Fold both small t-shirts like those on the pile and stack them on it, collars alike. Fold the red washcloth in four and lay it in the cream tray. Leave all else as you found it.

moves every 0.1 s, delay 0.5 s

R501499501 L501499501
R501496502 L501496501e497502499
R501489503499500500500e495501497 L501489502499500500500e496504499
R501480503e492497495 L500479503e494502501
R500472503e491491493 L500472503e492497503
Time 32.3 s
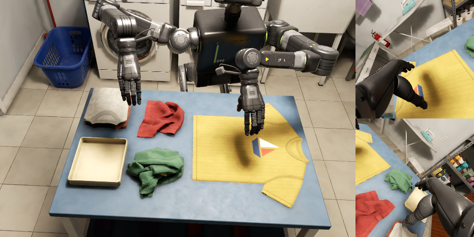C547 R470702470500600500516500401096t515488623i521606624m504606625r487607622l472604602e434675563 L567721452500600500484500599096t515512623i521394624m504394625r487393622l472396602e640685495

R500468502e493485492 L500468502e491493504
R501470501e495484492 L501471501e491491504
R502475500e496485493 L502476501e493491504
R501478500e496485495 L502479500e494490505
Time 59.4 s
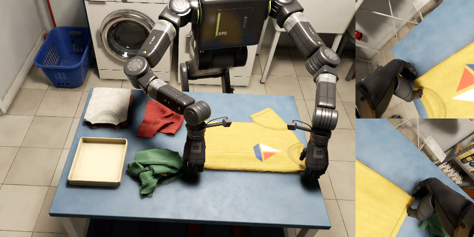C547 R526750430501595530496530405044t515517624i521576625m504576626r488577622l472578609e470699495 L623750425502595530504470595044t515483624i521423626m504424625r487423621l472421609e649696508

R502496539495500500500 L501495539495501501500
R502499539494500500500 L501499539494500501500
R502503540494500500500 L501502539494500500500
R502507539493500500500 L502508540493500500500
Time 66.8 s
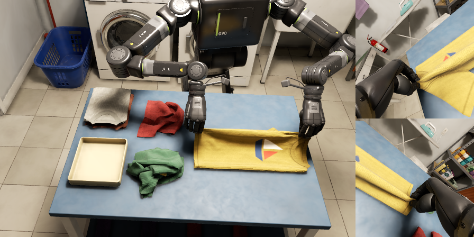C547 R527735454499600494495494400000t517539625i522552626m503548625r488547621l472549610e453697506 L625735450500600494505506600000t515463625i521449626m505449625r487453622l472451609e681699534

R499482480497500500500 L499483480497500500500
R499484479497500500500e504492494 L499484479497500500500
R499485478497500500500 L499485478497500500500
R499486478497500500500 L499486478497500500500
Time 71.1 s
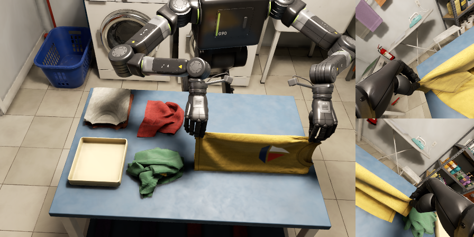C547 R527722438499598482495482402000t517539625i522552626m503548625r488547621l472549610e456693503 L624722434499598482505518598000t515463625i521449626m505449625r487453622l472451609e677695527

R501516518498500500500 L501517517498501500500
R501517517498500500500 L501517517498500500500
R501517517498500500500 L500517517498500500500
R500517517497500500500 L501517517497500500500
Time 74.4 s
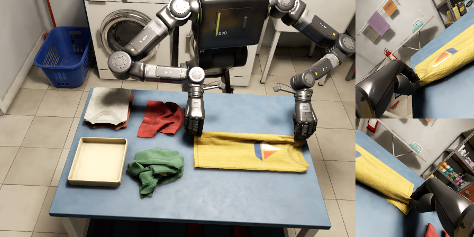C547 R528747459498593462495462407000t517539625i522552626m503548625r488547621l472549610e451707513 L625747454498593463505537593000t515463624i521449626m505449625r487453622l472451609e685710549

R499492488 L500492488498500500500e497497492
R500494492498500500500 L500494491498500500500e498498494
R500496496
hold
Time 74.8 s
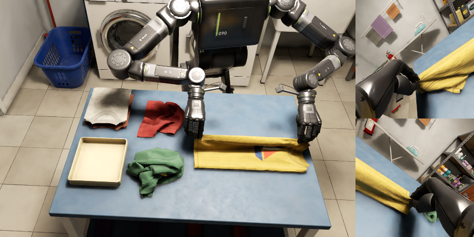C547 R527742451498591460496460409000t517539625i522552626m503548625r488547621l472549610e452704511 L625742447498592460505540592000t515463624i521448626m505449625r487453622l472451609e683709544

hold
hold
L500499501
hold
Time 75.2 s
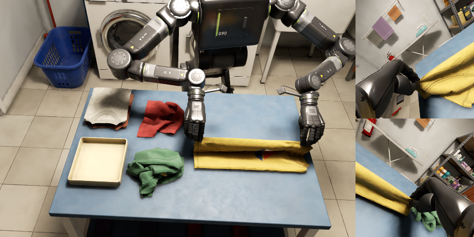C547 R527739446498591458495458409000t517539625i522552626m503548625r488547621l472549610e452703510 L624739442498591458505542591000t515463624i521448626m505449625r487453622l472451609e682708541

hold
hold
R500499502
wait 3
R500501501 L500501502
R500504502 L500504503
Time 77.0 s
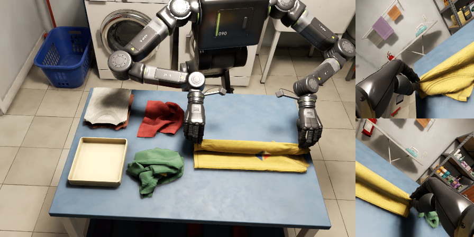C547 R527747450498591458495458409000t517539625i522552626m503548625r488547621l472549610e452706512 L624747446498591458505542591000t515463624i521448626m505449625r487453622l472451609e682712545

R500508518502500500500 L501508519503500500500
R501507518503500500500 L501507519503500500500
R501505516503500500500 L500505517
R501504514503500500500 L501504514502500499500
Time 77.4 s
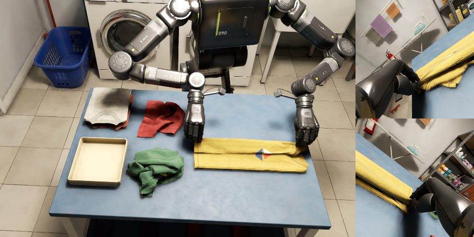C547 R528751457498592461495461408000t517539625i522552626m503548625r488547621l472549610e452708514 L625751452498592461505539592000t515463624i521448626m505449625r487453622l472451609e684713549

R500503511 L500502511502500499500
R500502508501500500500 L501501507
L500500504501500500500
R500500502 L500500502
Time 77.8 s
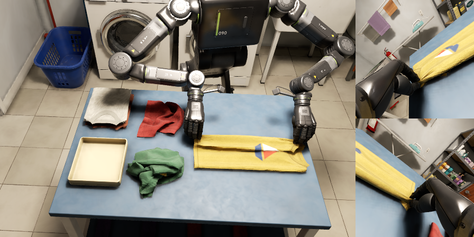C547 R528754463498593463495463407000t517539625i522552626m503548625r488547621l472549610e451710515 L625754458498593464505536593000t515463624i521449626m505449625r487453622l472451609e686713553

R500499501
hold
hold
hold
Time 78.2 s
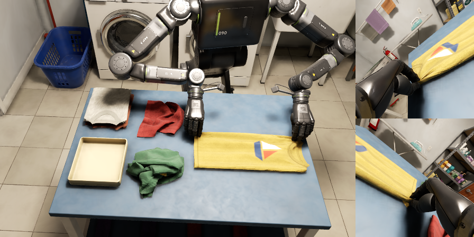C547 R528755467499594465495465406000t517539625i522552626m503548625r488547621l472549610e451710516 L625755462499594466505534594000t515463624i521449626m505449625r487453622l472451609e686713555

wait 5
R500498501t505543474i496472486m502490494r500502500l500501500 L500498501t506457474i497524487m500512493r500498500l500499500
Rt502525487i498490495m501502498r499510501l499507501 L500497501t503475488i499508495m499500497r499491501l499492501
R500498501t499495499i499513501m500517501r499519501l498522501 Lt501504498i500486500m499483500r499481501l498479501
Rt499478500i499523499m500527502r499525501l500524500 Lt500520500i499478500m499478500r499474500l499477500
Rt499472501i499522498m501523500r501516499 Lt500526501i499477499m500482500r501480500l501480499
Rt499480500m501514499r501510499l501509499 Lt499518502i500486500m500489500r501490499l502490499
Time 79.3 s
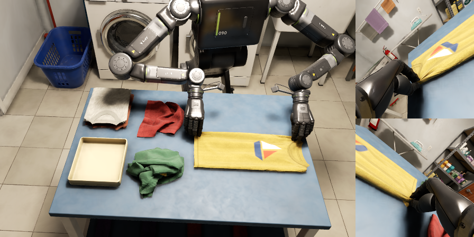C547 R528755467498594466495466406000t516539625i522552626m503547625r488547621l472549609e451710516 L625755462498594466505534594000t515463624i521449626m505449625r487453622l472451609e686713555

Rt500493500i500504499m501505499r501505499l501506499 Lt500506501i500496500m500496500r501496499l501495499
Rt500500501m500501500r500504500
Rt500501501i500499501 Lt500499500
Rt500501500
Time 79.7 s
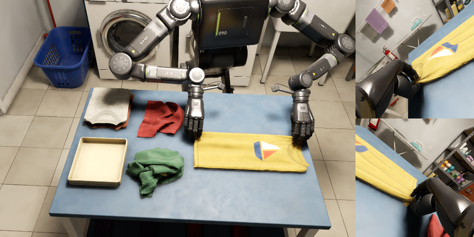C547 R528755467498594466495466406040t515520624i521575625m503574625r487572622l472574610e451710516 L625755462499594466505534594040t515480624i521425625m504426625r487426622l472424610e687712555

hold
hold
hold
hold
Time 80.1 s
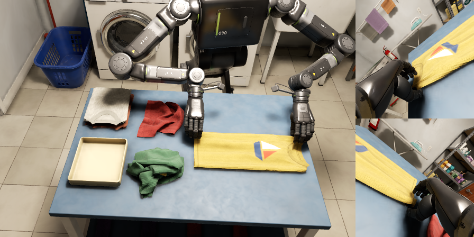C547 R528755467498594466495466406045t515517625i521577625m504577625r488577621l473579609e451710516 L625755462499594466505534594044t515483625i521424625m504424625r487423621l472422609e687712555

hold
R500494502501500500500t500495500i500505500m500505501r500505500l500505500 L500494502501500500500t500505500i500495500m500495500r500495500l501495500e503494498
R500488504502500500500e499492495 L500489504502500500500
R500481506504500500500m500504500 L501481505503500500500l500496500
R500477506505499500500 L499477507505499500500
R502475500508495500500 L496475505508497500500
R504477494510491500500 L492478502510495500500
R506482487509486501500 L488483500509492501500
R508487484507483501500 L485489500507490501500
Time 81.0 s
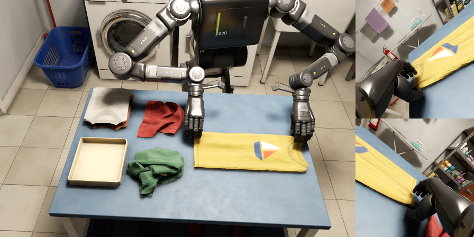C547 R528752468499594467495467406053t515513624i521581626m504581626r488581621l473583609e451708515 L625752463499595468505532594052t515487625i521420625m504419625r487419621l473417609e688710554

R509491483505482500500 L483493500505488502500
R509493484504482500500 L483494500504488502500
R510494484503481500500 L484495500503488502500e482505476
R511495484503481501500 L484496501503488501500
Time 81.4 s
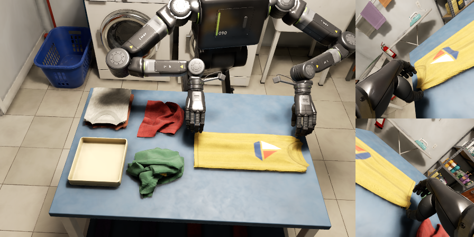C547 R529744468501597478503478403054t515512624i521581626m504582625r488581621l473584609e449701513 L624744465500597478500522597053t515487625i521419625m504419625r487418621l472416609e686707547

R511495483502481501500 L484497501503488501500
R511496484502481501500 L484497501503488502500
R511497484502481501500e506491491 L484497500502488502500
R512497484502481501500e508491489 L483497501501488502500
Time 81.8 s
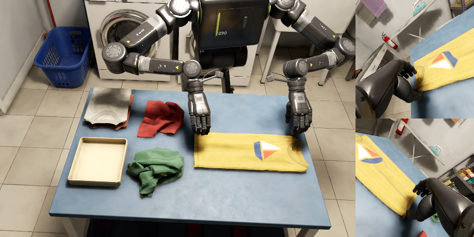C547 R533741461504599486530485406054t515512624i521581626m504582625r488581621l473584609e447697513 L617741465500599485483515597053t515487625i521419625m504419625r487418621l472416609e679710538

R513496484501481501500 L483498501501489502500
R513497485501481501500 L483498501502489502500
R514498485501481502500 L483498501502488503500
R515499485501481502500 L484498501501488503500
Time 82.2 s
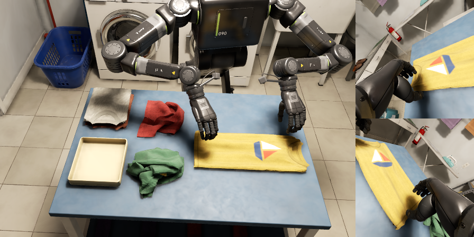C547 R537740455506599490550489414054t515512624i521581626m504582625r488581621l473584609e449694510 L611740466500599488469511594053t515487625i521419625m504419625r487418621l472416609e671712530

R517499485501481502500 L483500502501488503500
R519500486501481502500 L483501502501488502500
R521501486501481502500 L482502502500488502500e478499486
R523503486501481502500 L482503501500488503500e485484481
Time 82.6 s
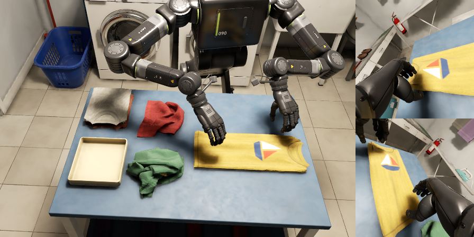C547 R542739448506600495573492432054t515512624i521581626m504582625r488581621l473584609e453692505 L603740466499600491452508588053t515487625i521419625m504419625r487418621l472416609e662714524

R525505486500481502500 L482504501500488503500e489474479
R527506486500481501500 L482505501500488503500e487472479
R528507486500481501500 L482506502500488503500e484477482
R529509486500481502500 L482507502500488503500e482482485
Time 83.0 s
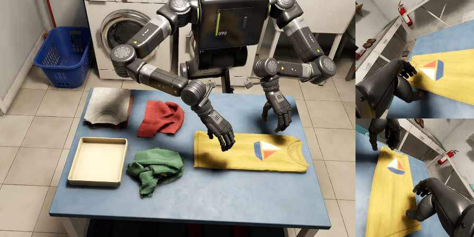C547 R549739442504600498588496453054t515512624i521581626m504582625r488581621l473584609e462692498 L596740466497600491438505579053t515487625i521419625m504419625r487418621l472416609e653717519

R530510486499481502500 L481508502499488503500e481486487
R531510486499481501500 L481509502499488502500e478488488
R528510489499483501500 L483509502499489502500e480492490
R524508491499486501500 L486507502499491502500e482495493
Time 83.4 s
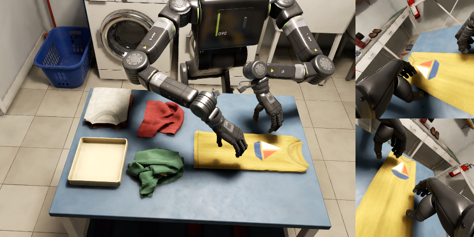C547 R559742436502600500597498476054t515512624i521581626m504582625r488581621l473584609e476694490 L589743466494599490426503567053t515487625i521419625m504419625r487418621l472416609e647707511

R518506493499489501500 L490505502499493502500e487497496
R514504495500492500500 L492503502499495501500e490498497
hold
hold
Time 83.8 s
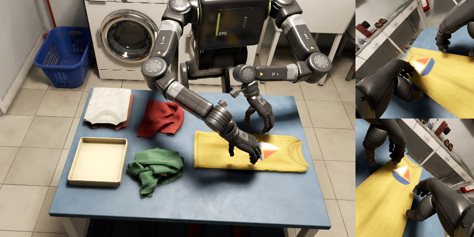C547 R569746431501600501600499498054t515512624i521581626m504582625r488581621l473584609e495696485 L583746466493599488417501556053t515487625i521419625m504419625r487418621l472416609e639702507

R500499501499500500500
R500499501 L500499501
hold
R500500501 L500501500
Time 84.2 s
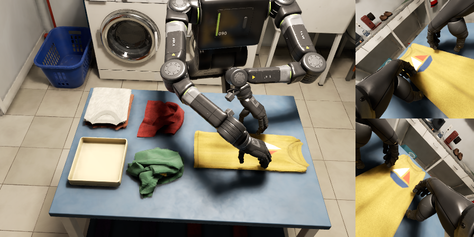C547 R576749428500600501599500513054t515512624i521581626m504582625r488581621l473584609e508695484 L578749467493599486413500548053t515487625i521419625m504419625r487418621l472416609e635702505

R500502501 L500503500e499496499
R500505502 L500505500500499500500e499494498
R500507502 L500507499499499499500e498494498
R500511502500499500500 L500510498499499499500e497499499
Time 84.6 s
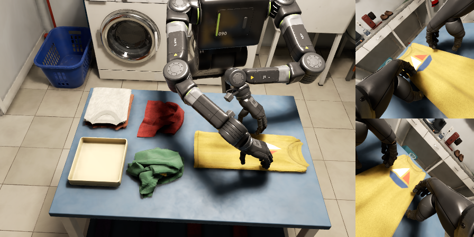C547 R576749428500600500599500513054t515512624i521581626m504582625r488581621l473584609e508695484 L578748466493599486413500549053t515487625i521419625m504419625r487418621l472416609e635702505

R501513502 L500513497498498499500e496503500
R501514502500499500500 L500514498
R501513502 L500513498499499499500
R500509502 L500509498499499499500
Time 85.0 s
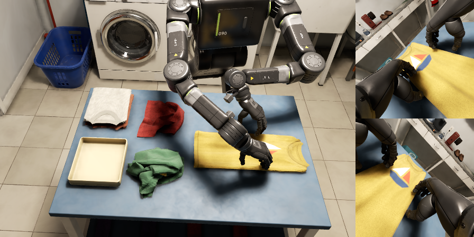C547 R576750428500600500599500513054t515512624i521581626m504582625r488581621l473584609e508696484 L578750466493599486412500548053t515487625i521419625m504419625r487418621l472416609e635700505

R500507502 L500507499
R500504501 L500504500499499500500
hold
hold
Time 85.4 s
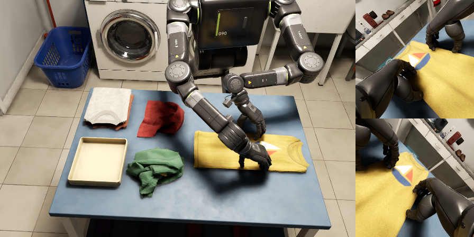C547 R576756428500600500599500514054t515512624i521581626m504582625r488581621l473584609e510699485 L578756465495599484411502546053t515487625i521419625m504419625r487418621l472416609e633702505

Ri501500499
Rt500504500i501497499m500497500r500497500l500497500 Lt500496500i500503500m500502501r500503500l500503500
Rt500506500i500495500m500495500r500495500l500495500 Lt500494500i500505500m500504501r500505500l500506500
Rr500495500l500495500 Li500505500m500505500r500505500
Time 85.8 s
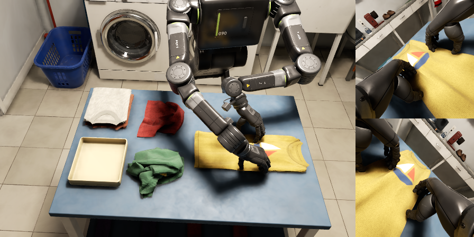C547 R576758428501600500599499514054t515512624i521581626m504581625r488581621l473584609e510699485 L578758464495598483411504545053t515487625i521419625m504419625r487418621l472416609e632703505

Ri500496500m500495500r500495500l500495500 Lt500495500i500505500m500505500r500505500l500506500
Rt500504500i500495500m500495500r500495500l500495500 Lt500496500i500505500m500505500r500505500l500506500
Rt500504500r500495500l500495500 Lt500496500i500505500m500505500r500505500l500505500
Rt500504500i500496500m500495500r500495500l500495500 Lt500496500i500505500m500504500r500505500l500505500
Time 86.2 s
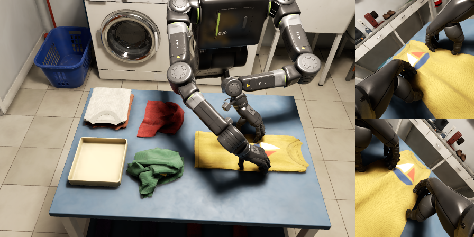C547 R576758428501600500599499514051t515514624i521580625m504579625r488579622l473581609e511699485 L578758464495598483411504545050t515485625i521422625m504420625r487421621l472420609e632703505

Rt500505500i500496500m500495500r500495500l500495500 Lt500495500i500505500m500504501r500505500l500505500
Rt500505500i500495500r500495500l500495500 Lt499495500i500506500m500504501r500505500l500505500
Rt500505500m500495500r500495500l500495500 Lt499494500i500506500m500504501r500505500l500505500
Rt500506500i500496500m500495500r500495500l500495500 Lt499494500i500506500m500505500r500505500l500505500
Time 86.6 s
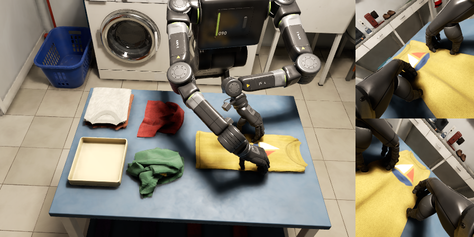C547 R577758428501600500599499514042t515517625i521575625m504574625r488572622l472574609e511699485 L578758464495598483411504545040t515482625i521428626m504426625r487426621l472427609e632703505

Rt500506500i500496500m500495500r500495500l500495500 Lt500494500i500506500m500505500r500505500l500505500
Rt500506500i500496500m500495500r500495500l500495500 Lt500493500i500506500m500505500r500505500l500505500
Rt500506499i500496500m500495500r500495500l500495500 Lt500493499i500506499m500504500r500505500l500505500
Rt500507499i500495500m500495500r500495500l500495500 Lt499493499i500507499m500504500r500505500l501505500
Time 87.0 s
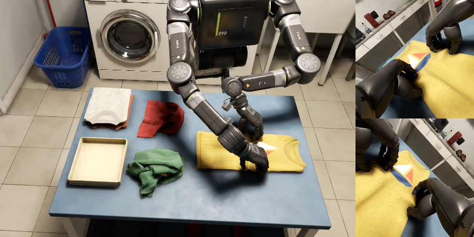C547 R577758428501600500599499514034t515521625i521572625m504569625r488566622l472568609e511699485 L578757464495598483411504545030t515477625i521434626m504430625r487432622l472433609e632703505

Rt500506500m500495500r500495500l500495500 Lt499494500i500506500m500504501r500505500l501505500
Ri500495500m500495500r500495500l500495500 Lt499495500i500505500m500504501r500505500l500505500
Rt500505500i500495500m500495500r500495500l500495500 Lt499494500i500506500m500504501r500505500l500505500
Rt500506500i500495500m500494500r500495500l500495500 Lt499492499i500507499m500505500r500506500l500505500
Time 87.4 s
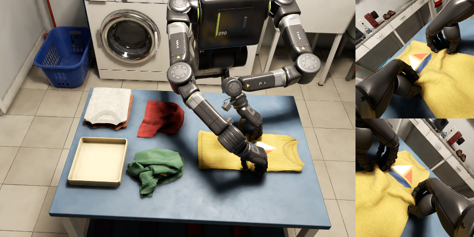C547 R577758428501600500599499514024t515527625i521568625m504563625r488560622l472562609e511699485 L578757464496598483411504545016t516470625i521441626m504436625r487437622l472440609e632703505

Rt500507500i500495500m500494500r500495500l501495500 Li500508498m499505500r500506500l500505500
Rt500507500i500494500m500494500r500495500l501495500 Lt499496499m500505500r500506500
Rt500508499i500494499m500493499 Li499504499m500505500r500506499
Rt500509499i500493499m500493499 Lt500486496i499507498m500502499r500506499
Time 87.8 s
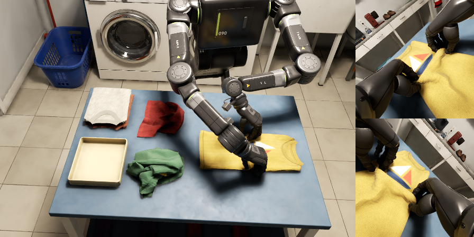C547 R577758428501600500599499514014t515532625i521563625m504558626r488553622l472555609e511699485 L578757464496598483411504545009t516467626i521446626m505441625r487443622l472446609e632703505

Rt500505499i500493500 Lt503468487i498516493m500506496
Rt500506498i500497499m501497498 Lt505453475i497524488m501510494
R498504501t502525491i499488495m501491496 Lt507450470i497529485m501511494
Rt505542480i498480490m502487493
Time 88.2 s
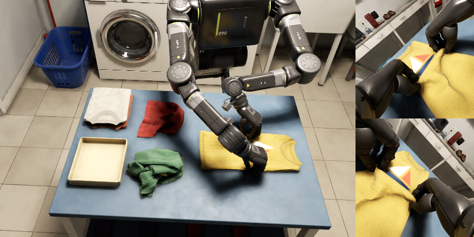C547 R577758428501600500599499514004t515536626i521558626m503552626r488548622l473549609e511699485 L578757464496598483411504545005t516468626i522449626m504445626r487449622l472451609e632703505

Rt507551469i498473486m502483491
Lt506451470i496530484m500511495
Rt507544471i493476487
Ri495474487
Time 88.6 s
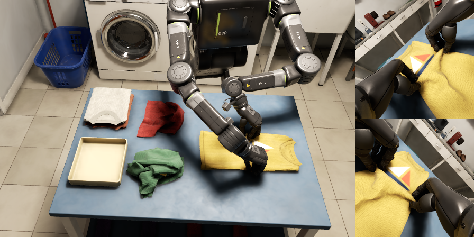C547 R577758428501600500599499514000t515538625i521556626m503551627r488547622l473549609e511699485 L578757464495598483411504545001t516464625i521447626m505447624r487452622l472451609e632703505

Lt506451470m501512494
Rm502483490
hold
hold
